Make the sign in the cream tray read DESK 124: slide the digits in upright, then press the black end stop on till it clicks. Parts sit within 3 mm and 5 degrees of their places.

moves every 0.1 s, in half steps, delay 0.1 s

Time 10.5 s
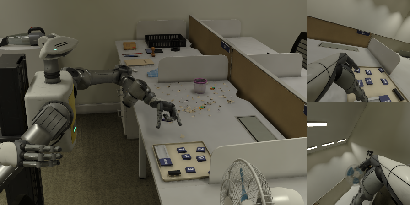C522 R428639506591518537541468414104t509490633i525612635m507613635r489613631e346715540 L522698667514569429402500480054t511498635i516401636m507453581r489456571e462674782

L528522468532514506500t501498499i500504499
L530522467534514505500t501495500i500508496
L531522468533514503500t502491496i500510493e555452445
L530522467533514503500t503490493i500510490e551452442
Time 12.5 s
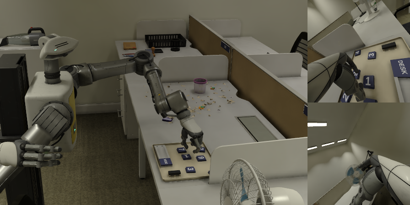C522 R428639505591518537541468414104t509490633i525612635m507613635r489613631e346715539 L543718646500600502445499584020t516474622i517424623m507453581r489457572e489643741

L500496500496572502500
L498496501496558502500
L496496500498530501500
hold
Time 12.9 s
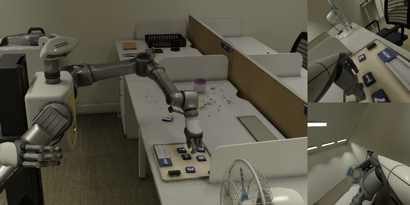C522 R428639505591518537541469414104t509490633i525612635m507613635r489613631e346715539 L544717645500600500482500598020t516475622i517424623m507453581r489457572e491647739

L496496502500502500500
hold
L499498503
L494502501
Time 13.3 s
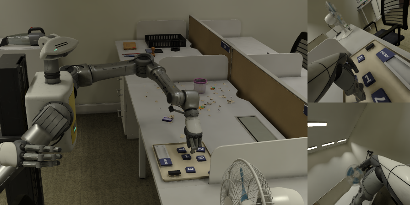C522 R428639505591518537541469414104t509490633i525612635m507613635r489613631e346715539 L544717645500600500483500598020t516475622i517424623m507453581r489457572e491648739

L481510498
L474518498498500501500
L476522497
L483522497
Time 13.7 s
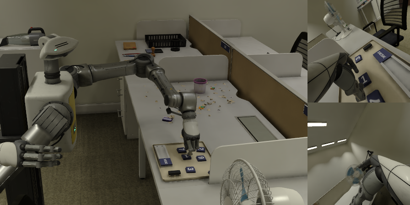C522 R428639505591518537541468414104t509490633i525612635m507613635r489613631e346715539 L540721645500600500483500598020t516475622i517424623m507453581r489457572e490649741

L491520500
L496512500
L498504501
hold
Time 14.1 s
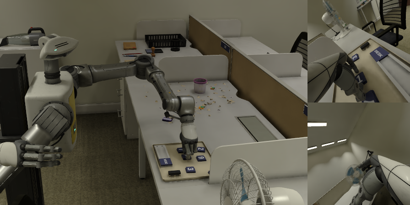C522 R428639505591518537541469414104t509490633i525612635m507613635r489613631e346715539 L539724645500600500483500598020t516475622i517424623m507453581r489457572e490651741

hold
Lt500497500i500503500
Lt501495500i501504500
Li501504500
Lt501496500i501504500
Lt501496500i500504500
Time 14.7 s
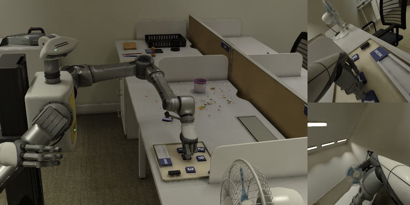C522 R428639505591518537541469414104t509490633i525612635m507613635r489613631e346715539 L539724645500600500483500598013t516470622i518428624m507453581r489457572e490651741

Lt500499500i500501500m500500499r500500499
Lt500496499i500504498m500500497r500500497
Li500505498m500500496r500500497
Lt500494499r500500497
Li501506498m500500497r500500497
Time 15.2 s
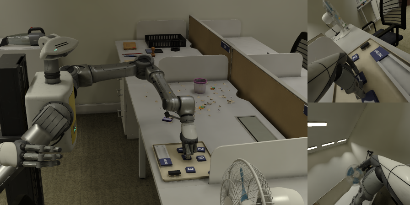C522 R428639505591518537541469414104t509490633i525612635m507613635r489613631e346715539 L539724645500600500483500598013t516470622i518428624m507453577r489456569e490651741

Lm500500497r500500497
Lt500495498m500500497r500500497
Lt500495498m500500497r500500497
L498498501
L498492501t500494499m500500497r500499498
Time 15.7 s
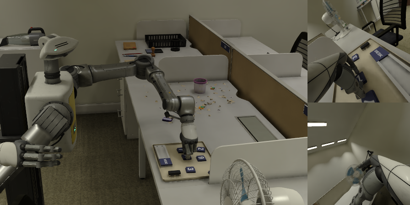C522 R428639505591518537541469414104t509490633i525612635m507613635r489613631e346715539 L539724645500600500483500598013t516470622i518428624m507453573r489456564e490651741

L495480503
L488468508500502500500
L472464516500510500500t500494498m500499499r500499499
L449466533499520503500e483482538
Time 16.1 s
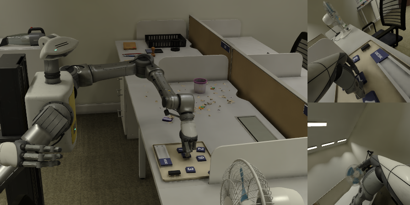C522 R428639505591518537541469414104t509490633i525612635m507613635r489613631e346715539 L537719645500600500484500599013t516470623i518428624m507453570r489455563e489648744

L429476545500528504500
L418488551499532503500
L415500553500534500500
L418510551502534499500
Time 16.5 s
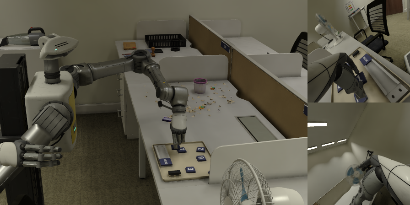C522 R428639505591518537541468414104t509490633i525612635m507613635r489613631e346715540 L522716655499600499505501600014t516470622i518428624m507452569r489455562e483647756

L434514538502538499500e485514528
L465508520500552500500e504520495
L489502505501568502500
L500500500501584502500
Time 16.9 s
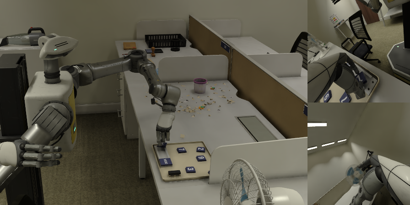C522 R428639505591518537541468414104t509490633i525612635m507613635r489613631e346715540 L512717662501600500538500593014t516470622i518428624m507452569r489455562e483651757

L500500500501592502500
L498500501501594502500t500497500i500502500e540516415
L497498499503590501500t500500501i500499502m500501511r500502510
L497498499503562501500t500498501i500502502
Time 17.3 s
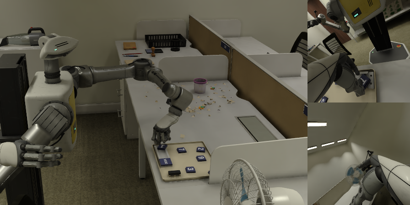C522 R428639505591518537541469414104t509490633i525612635m507613635r489613631e346715540 L512718662501600499587500550004t517464621i519434622m507452570r489455562e490656742

L497500499503528501500t500497501i500503501r500501507
Li500505500
Lt501496500i501505500
L498498501t501496500i501505500
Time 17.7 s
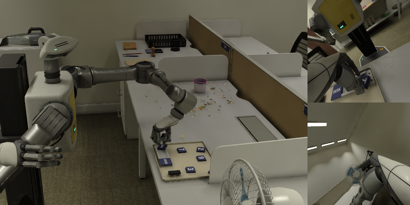C522 R428639506591518537541468414104t509490633i525612635m507613635r489613631e346715540 L512718662500600500595500532000t518461622i519437624m507453580r489457571e491657738

Lt501496500i501505500
L500496496t499504500i499496500
L503488485t498509500i498491500
L510478470t498512500i498488500
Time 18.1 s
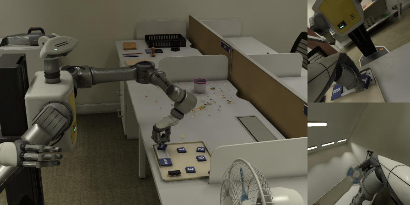C522 R428639505591518537541468414104t509490633i525612635m507613635r489613631e346715540 L512717661500600500595500532000t518460622i519439624m507453580r489457571e492656736

L514468457t498511500i498489500
L516464452t499509500i499492500
L514468457t499505500
L508478471
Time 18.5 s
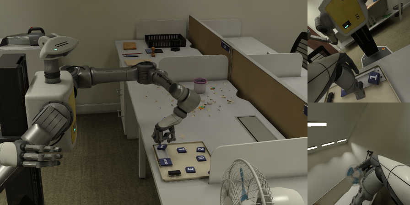C522 R428639505591518537541469414104t509490633i525612635m507613635r489613631e346715540 L515711651500600500595500532018t516473622i517425624m507453580r489457571e494654726

L503490487
hold
hold
hold
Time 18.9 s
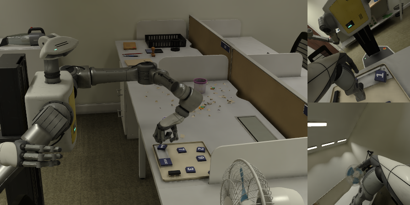C522 R428639505591518537541468414104t509490633i525612635m507613635r489613631e346715540 L516709649500600500595500532019t516474622i517425624m507453580r489457571e494653724

L497498504499494498500e499494507
L497500508496488497500e498492519
L498502514495480496500
L497506517497472495500
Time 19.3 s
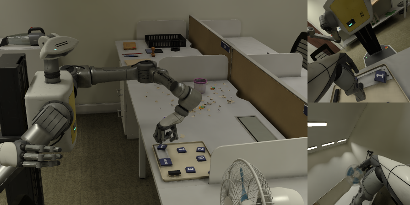C522 R428639505591518537541469414104t509490633i525612635m507613635r489613631e346715540 L516710650502600499592499540019t516474622i517425624m507453580r489457571e494652729

L497506520496468493500
L497506520496466493500
L497506520496466493500
L497504517496466493500
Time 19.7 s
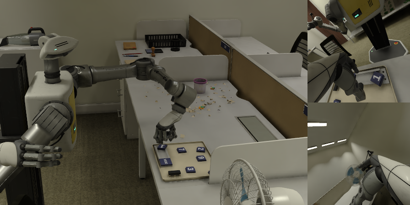C522 R428639505591518537541468414104t509490633i525612635m507613635r489613631e346715540 L516711653508600498579495561019t516474622i517425624m507453580r489457571e491652740

L497504517496466493500e482492548
L497506520498468492500e479486547
L497508520498468492500e478486545
L497506517498466492500
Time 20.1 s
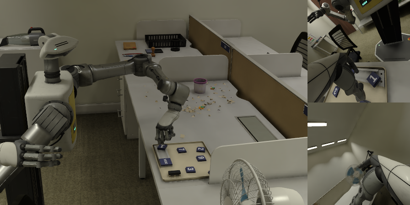C522 R428639505591518537541469414104t509490633i525612635m507613635r489613631e346715540 L517713657513599500561492579019t516474622i517425624m507453580r489457571e487650750

L499504516500468491500
L497506517500470491500
L496504513499476494500
L496502509498484496500
